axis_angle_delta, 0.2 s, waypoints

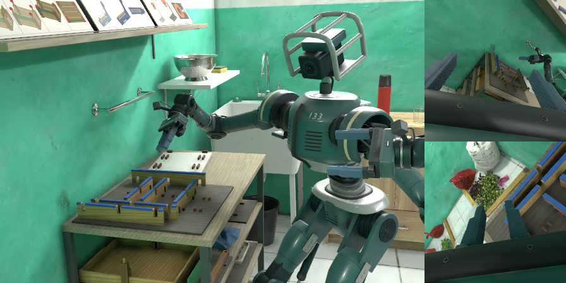R 519 -256 249, 65 46 -61, 22 -88 -43, 30. L 397 453 380, 60 -80 -7, -71 -57 42, 110. Base. Camera 1111 1209 681, -46 -85 -26, -88 48 -3

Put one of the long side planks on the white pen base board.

right position: 2.0 -0.3 -2.1; rotation: -0.30 0.54 -0.79 9.4
left position: 0.0 0.0 0.0
base: 0.0 0.0 0.0
